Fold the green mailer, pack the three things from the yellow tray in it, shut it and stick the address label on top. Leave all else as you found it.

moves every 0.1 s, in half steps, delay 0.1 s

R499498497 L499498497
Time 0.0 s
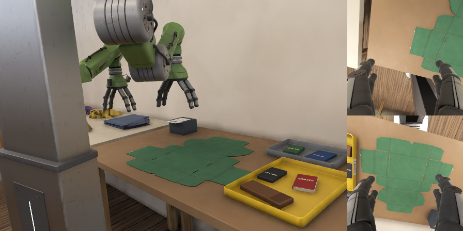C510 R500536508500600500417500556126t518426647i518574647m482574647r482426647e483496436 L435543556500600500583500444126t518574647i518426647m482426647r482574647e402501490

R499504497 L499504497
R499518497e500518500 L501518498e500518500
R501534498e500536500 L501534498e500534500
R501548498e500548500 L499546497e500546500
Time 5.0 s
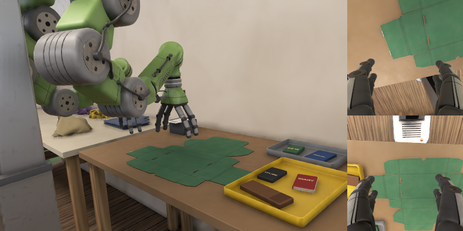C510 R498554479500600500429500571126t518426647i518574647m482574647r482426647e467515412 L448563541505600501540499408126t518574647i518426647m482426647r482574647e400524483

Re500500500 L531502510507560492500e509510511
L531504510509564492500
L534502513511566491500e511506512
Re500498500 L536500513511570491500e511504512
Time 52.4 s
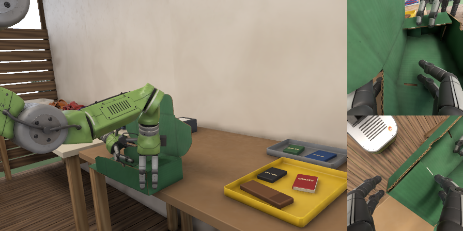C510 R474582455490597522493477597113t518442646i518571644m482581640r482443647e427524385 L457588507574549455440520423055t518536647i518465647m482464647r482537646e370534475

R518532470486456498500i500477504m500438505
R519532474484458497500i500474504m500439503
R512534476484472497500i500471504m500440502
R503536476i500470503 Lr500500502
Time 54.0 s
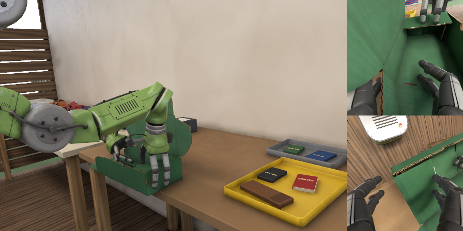C510 R478581454487596523465474590108t518442646i518566645m482570644r482442647e431524387 L457588507574549454439520423056t518536647i518464647m482464647r482536647e370533474

Ri500452499
Ri500451499
hold
hold
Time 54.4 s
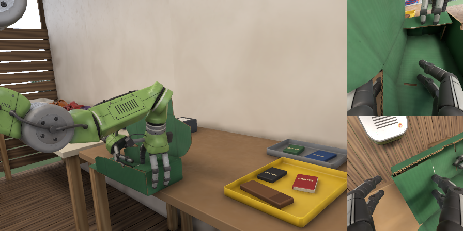C510 R478581454487596523465474590107t518442646i518565645m482568644r482442647e431524387 L457588507574549454439520423056t518536647i518464647m482464647r482536647e370533474

hold
hold
hold
R498528472487488500500
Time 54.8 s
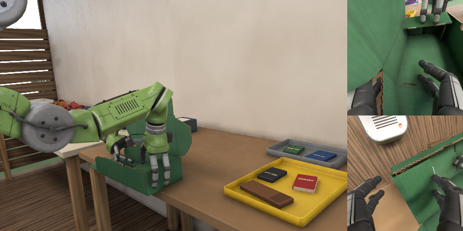C510 R478581455487596523465474590106t518442646i518564646m482568644r482442647e431524387 L457588507574549454439520423056t518536647i518464647m482464647r482536647e370534474

R496516474496484505500 Li500506499
R488516473496496507500
R479522481489514507500i500470496
R479526487486526506500i500478497m500472497
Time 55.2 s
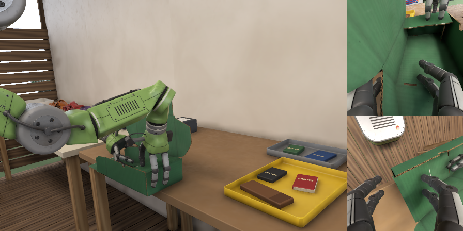C510 R476578453483594529464467587082t518442646i518540648m482546647r482442647e430524385 L457588506574549454439520423056t518536647i518464646m482464647r482536646e370534474

R482528492483530507500i500486498m500477498
R486528498485532508500i500493500m500480499
R491528501487532508500i500501502m500483500
R496528507486534510500i500508503m500486501
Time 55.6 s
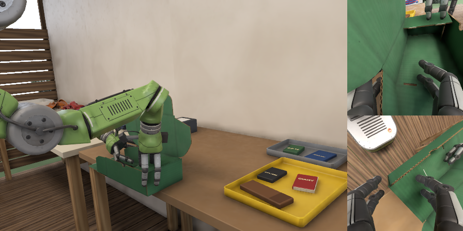C510 R473578453485594531486467593072t518442646i518529646m482543647r482442647e427523383 L457588506574549454439520423057t518536647i518464646m482464647r482535646e370534474

R502528515488534511500i500515502m500489501
R510526520490536512500i500521499m500493502 Lr500503501
R517524520492538512500i500520498m500497503 Li500508499
R519520512496536511500m500500503 Li500509499
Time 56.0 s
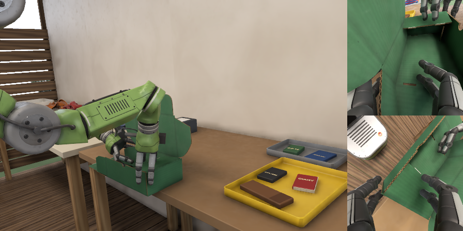C510 R473577457487593535510467594090t518442646i518547648m482542646r482442647e426523383 L457588506574549455439521423058t518536647i518463646m482464647r482535646e370534474

R520514504502534507500i500507499m500502503 Lr500503501
R518506497506532502500m500502502 Lr500503501
R511498491509530499500i500502500m500502501
R506496494507518498500m500502500
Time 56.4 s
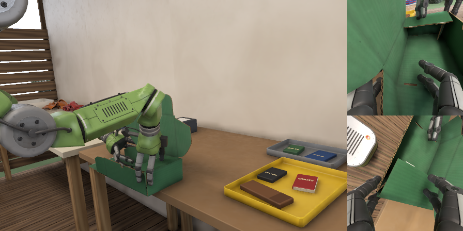C510 R476577457494590542532462587100t518441646i518557647m482550649r482441647e424523381 L458588506574549455439520423056t518536647i518465646m482464647r482537646e370534474

Rm500503499r500501500
R504502501500502500500t500502501m500503499 Lr500501502
Rm500503499
Rm500503499 Li500505500
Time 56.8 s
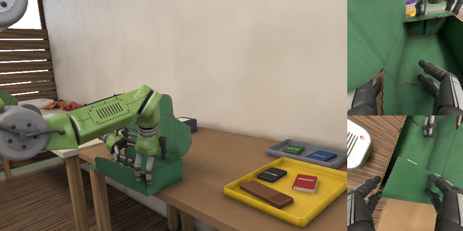C510 R477577457497589545537459584101t519441647i518558647m482554648r482442647e421524378 L458588507574549455439520423055t518536647i518465646m482464647r482537646e370534474

R501502503m500503499
Rm500503499
Rt500502500m500503499
hold
